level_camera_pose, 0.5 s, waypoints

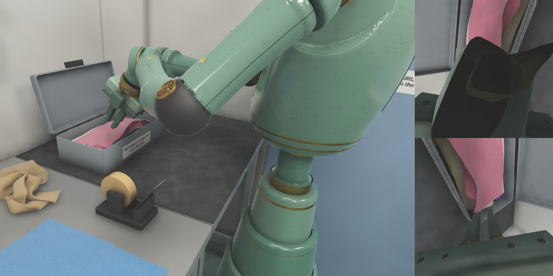R -174 321 899, -36 81 46, -79 -52 31, 16. L -241 315 742, -50 85 20, 78 53 -32, 16. Base. Camera 455, 4 42 91, 100 -9 0
R456580475464581546421448531016 L440579435450585520578553468016 B500500500

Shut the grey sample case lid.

R469576482463586535419452533031 L439568441444580523574560470030
